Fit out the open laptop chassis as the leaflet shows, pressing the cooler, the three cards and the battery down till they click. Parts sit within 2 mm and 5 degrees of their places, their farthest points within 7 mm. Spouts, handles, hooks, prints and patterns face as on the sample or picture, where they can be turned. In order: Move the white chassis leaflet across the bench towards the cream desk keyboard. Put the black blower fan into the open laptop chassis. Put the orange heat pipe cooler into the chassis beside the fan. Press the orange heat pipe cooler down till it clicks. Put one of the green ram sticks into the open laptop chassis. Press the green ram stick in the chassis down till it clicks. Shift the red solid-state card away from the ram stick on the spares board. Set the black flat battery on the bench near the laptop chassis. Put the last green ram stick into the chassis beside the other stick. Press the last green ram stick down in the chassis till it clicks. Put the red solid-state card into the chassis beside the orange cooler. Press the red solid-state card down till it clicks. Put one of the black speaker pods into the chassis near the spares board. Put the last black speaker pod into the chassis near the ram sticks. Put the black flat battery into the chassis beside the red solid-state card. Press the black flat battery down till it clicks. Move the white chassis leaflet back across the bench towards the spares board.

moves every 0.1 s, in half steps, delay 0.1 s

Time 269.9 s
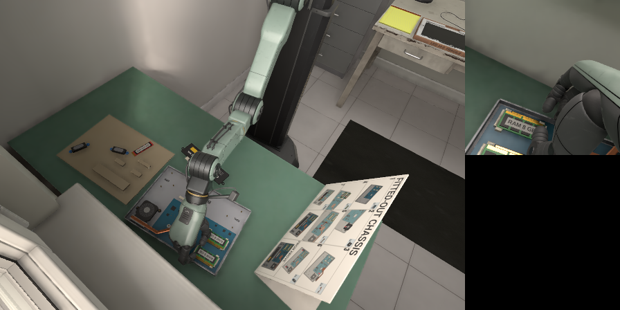C555 R490702298517595474444487418012t522534629i523578630m508552589r487549580e527673417

R474472545499530497500t500501500i500498500m500501500r500500501
R463478562500536496500t500498501i500501501m500500501
R455484576500542496500t500499500
R448488584500546496500
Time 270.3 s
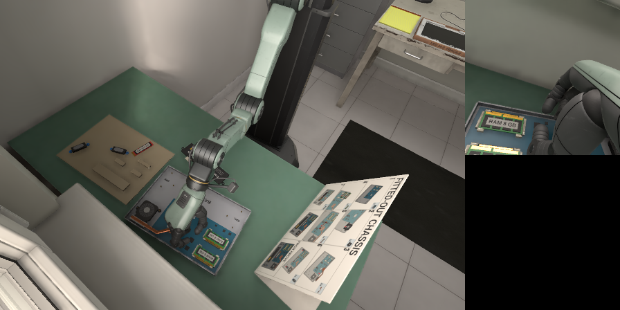C555 R483695310513594469424489435010t522535628i524577630m508552589r487548580e529679424

R448492586500546496500
R449496587500546496500
R449498588500548496500
R447498588499548497500
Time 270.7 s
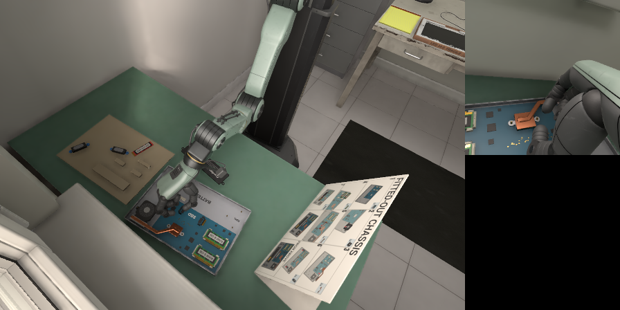C555 R473694326505594465408491462011t522535628i524577630m508552589r487548580e530684430

R447500588499546497500
R447502588499546497500
R447502588499548497500
R448502586499548497500
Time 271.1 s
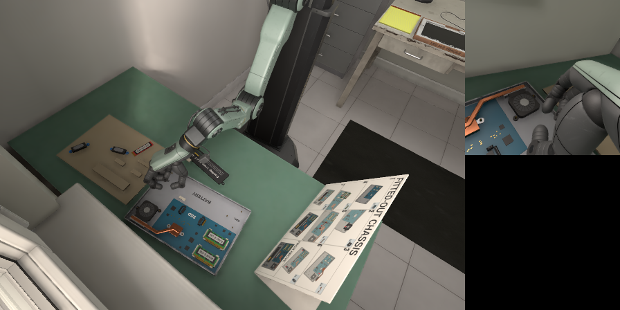C555 R461693346495593463400493497011t522535628i524577630m508552589r487548580e531687437

R449506587499548497500
R448506586498548499500
R448506586498548499500
R448510586498548499500
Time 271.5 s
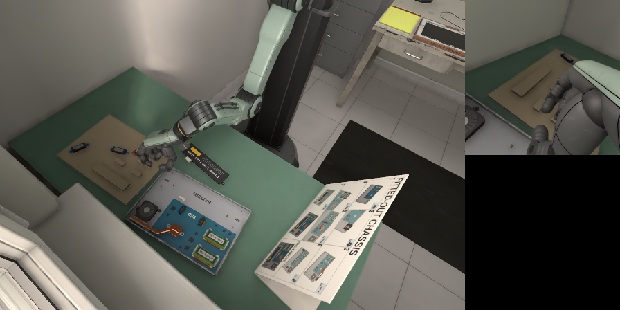C555 R447694367482592465407496538011t522535628i524577630m508552589r487548580e529689441

R449516582498546499500
R454522578497544501500
R462526564497538501500
R474530545500530500500
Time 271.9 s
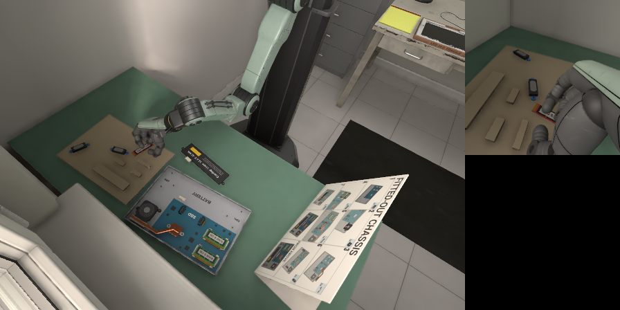C555 R436698385471591470425498567011t522535628i524577630m508552589r487548580e526689444

R483526527500522500500
R492518512500512500500
R498510504500506500500
hold
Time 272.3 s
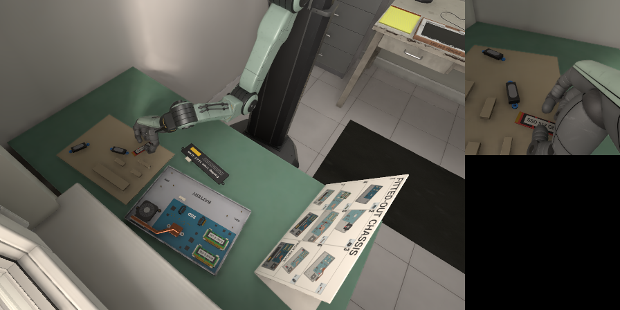C555 R433703391467591473435499576011t522535628i524577630m508552589r487548580e525689444

R500500500
hold
hold
R492504503
R484508506
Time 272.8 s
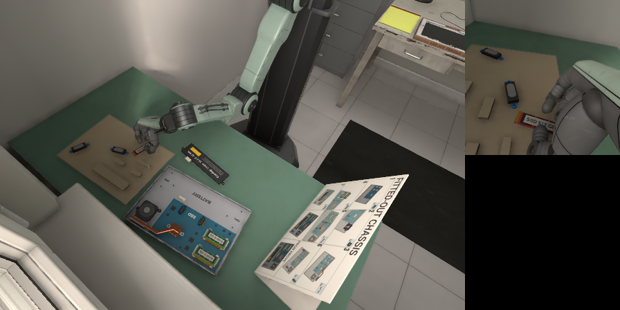C555 R432703391467591474436499577011t522535628i524577630m508552589r487548580e525689444

R487516505
R492522503
R497522501
R500518500
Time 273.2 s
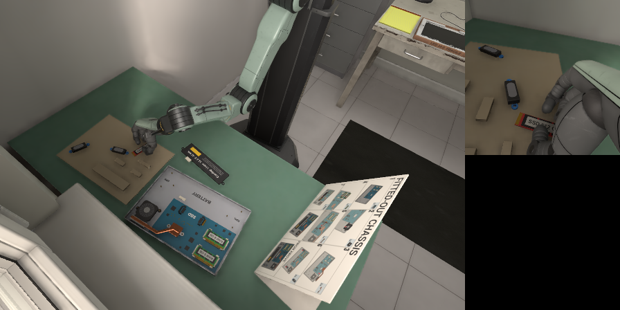C555 R430707392467591474436499577011t522535628i524577630m508552589r487548580e525689445

R502514501
R500510500
hold
Rt500500501
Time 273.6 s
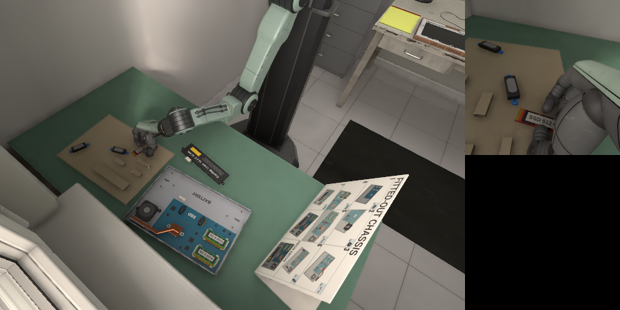C555 R430709392467591474436499577011t522535628i524577630m508552589r487548580e525690446

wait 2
Rt500503500i500497500
Rt500505500i500495500
Ri500495500
R500502500t499500500i500498500
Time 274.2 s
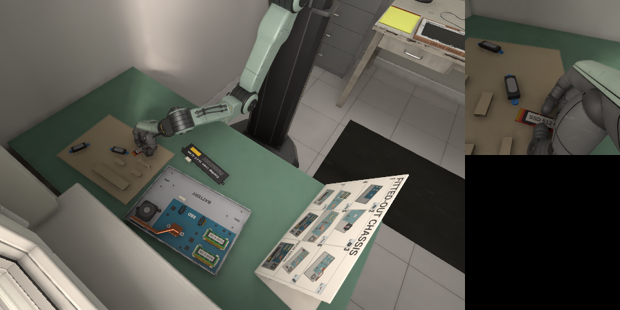C555 R430709392467591474436499577006t523538629i524574631m508552589r487548580e525690446

Rt500500499i501498498
Rt500502498i501496497m500500497r500500497
Rt500504498i501495497m500500496r500500496
Rm500500496
R500498500t500505499i501494498m500500496r500500497
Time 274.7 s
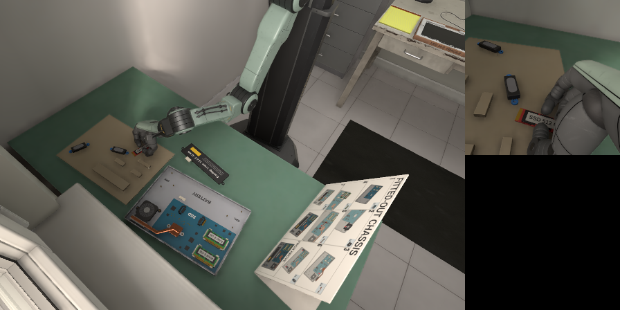C555 R430710392467591474436499577007t523537628i524574630m508552586r487549576e525690446

R500490500m500500496r500500497
R500482500t500504499i501495499m500500496r500500497
R500476500t500503499i500498499m500500496r500501497
R500476500m500501497r500501497
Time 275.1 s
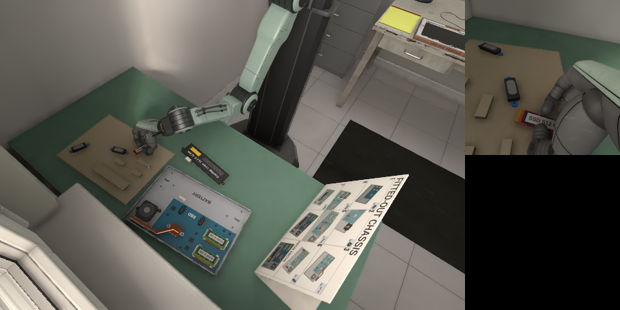C555 R430707392467591474436499577007t523537629i524573631m508552581r487549573e525689445

R500480500m500501499r500501498
R500488500r500501500
Rm500500501
hold
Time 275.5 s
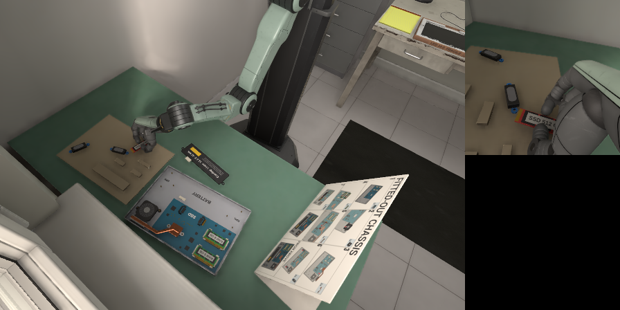C555 R430703392467591474436499577007t523537629i524573630m508553579r487550571e524689444

hold
R502492496500494500500
R506484492500488500500
R515478483500478500500
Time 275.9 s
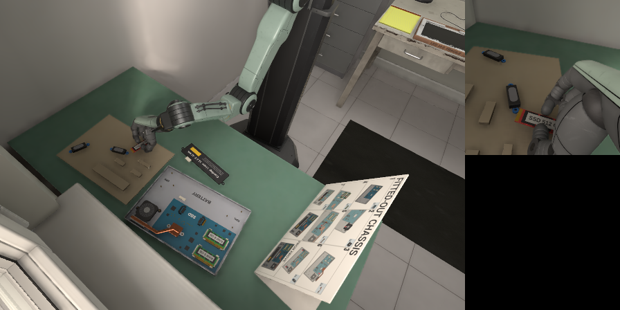C555 R431702391468591472432499574007t522537629i524573630m508553580r487550571e524689445

R526474468500468500500
R540476450498458499500
R551482436498450499500
R558488426499444497500m500500501
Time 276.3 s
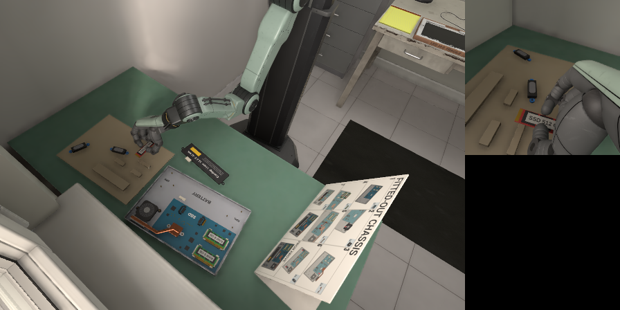C555 R439697380479591464413499549007t522537629i524573630m508553580r487550571e528690446

R561492420499440497500
R561494420499440497500t501504498i501497499m500500499r500500499
R563498419497440496500t501505498i501496499m500501497r500501498
R564500418497440496500i501495498r500501497
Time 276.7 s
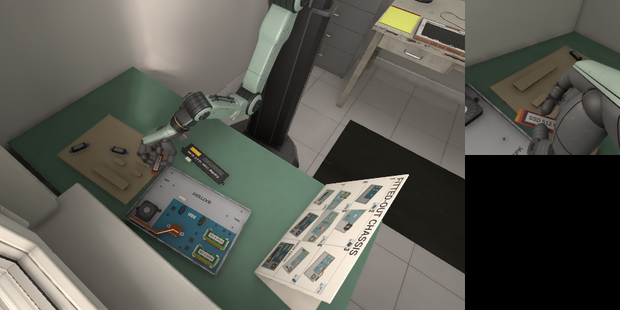C555 R454695362499591459400501505007t523537628i524574631m508553579r486551570e530691446

R563502419499442497500t500506498m500501497
R562504417499440497500
R562508417499440497500i500494497r500500499
R561510420500440496500i501494497
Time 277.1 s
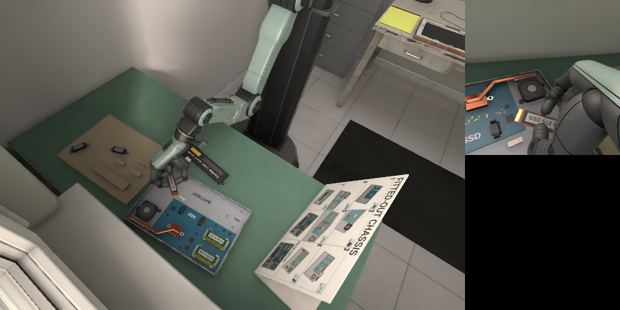C555 R467696346516591462406502466008t523537629i524574631m508554576r486551568e529689443

R556514425500442496500
R547520434499444497500
R539528446499448497500
R526528464499458497500
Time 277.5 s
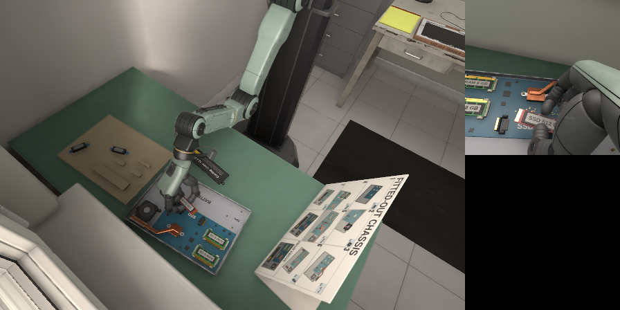C555 R481701329533591476433505426008t522537629i524573631m508554576r486551567e524684434

R514526480499468497500
R504518491499480497500
R501512498499490497500
Ri500495498
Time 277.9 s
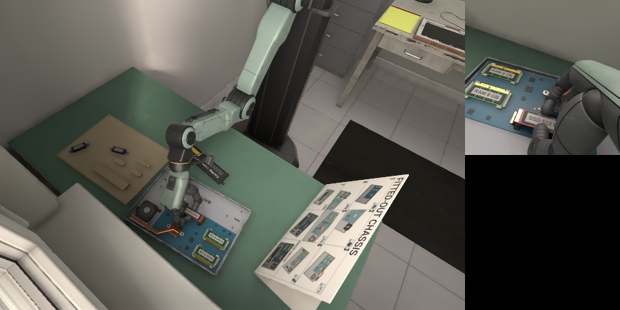C555 R483705327538591482447505415008t522537629i524573631m508554576r486551567e521681432

R500502500500500500500t501504498i500497499
Rt501503498m500499502r500500502
Rm500499503r500499503
Rt500503499m500499503
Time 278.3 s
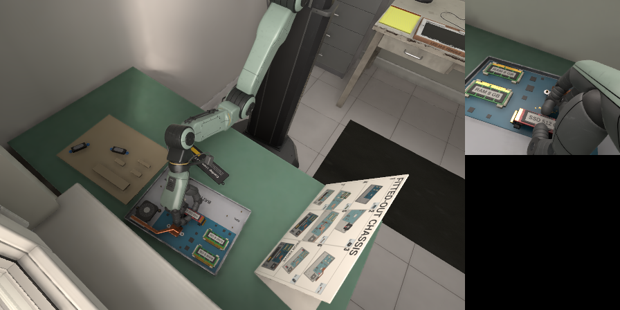C555 R483706327538591482447505415007t523537628i524574631m508554577r486551569e521681432

R500500500499500502500m500500502r500499502
R498502499
R498504499497502501500
R500506500
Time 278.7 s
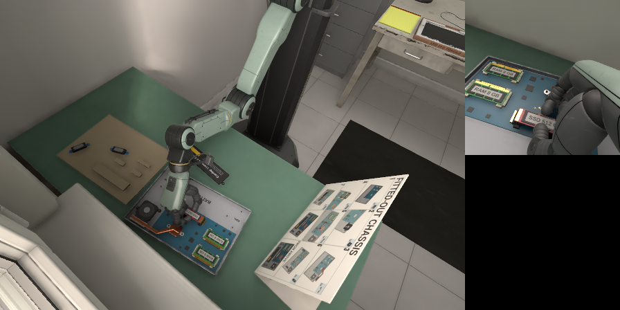C555 R483706327537591481447504415007t523537629i524574631m508553580r487550571e521682432

R500508500
R500506500
R500504500
hold
